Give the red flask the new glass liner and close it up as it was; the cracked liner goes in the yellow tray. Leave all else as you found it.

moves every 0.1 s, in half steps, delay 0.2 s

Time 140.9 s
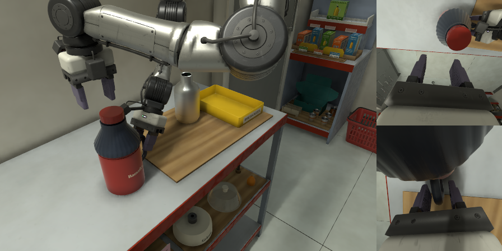C533 R461623407468582453417500556040e485544499 L448566377499600500575501566053e526530354

L500504506500504500533
L502510512500508500500
L504516520500512500500
L504522528500518500500
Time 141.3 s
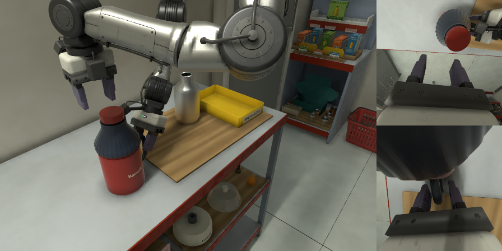C533 R461623407468582453417500556040e485544499 L448568379499600500578501563061e526530354

L505528534500520500500
L505530534500520498500
L504530532500520498500
L504532530500520500500
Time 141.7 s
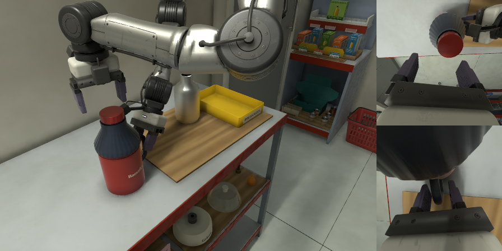C533 R461623407468582453417500556040e485544499 L449574386500600500586500551086e525532356

L504534524500516500500
L504538518500510500500
L502540510500506500500
L500540506
